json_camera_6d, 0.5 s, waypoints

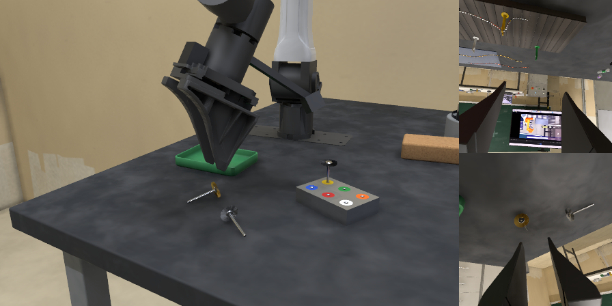R -14 6 571, -40 92 3, 43 22 -88, 32. L 553 -3 360, -32 85 -41, 84 6 -54, 75. Camera 249, -3 -95 -32
{"right": {"position": [-0.014, 0.006, 0.571], "rotation": [0.811, 0.336, 0.479, 0.428, 0.217, -0.877], "gripper": 0.032}, "left": {"position": [0.553, -0.003, 0.360], "rotation": [0.437, 0.522, 0.732, 0.839, 0.055, -0.541], "gripper": 0.075}}

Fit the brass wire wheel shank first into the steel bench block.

{"right": {"position": [-0.019, 0.008, 0.572], "rotation": [0.767, 0.340, 0.544, 0.476, 0.266, -0.838], "gripper": 0.032}, "left": {"position": [0.553, -0.003, 0.360], "rotation": [0.437, 0.522, 0.732, 0.839, 0.055, -0.541], "gripper": 0.075}}
